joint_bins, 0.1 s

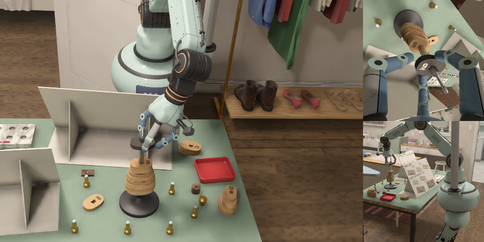R joints -3 37 78 -26 61 103, 591 -60 234, 3 -37 -93, 6 -93 37, 45, tips 0 -28 145, 28 14 146, -29 15 146. Torso joints 310. Base. Camera 1527 -155 991, -80 15 -58, 12 99 9

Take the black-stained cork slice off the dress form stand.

128 125 125 129 133 125 54 128 128 128 128 128 128 128 128 128 128 128 128 128
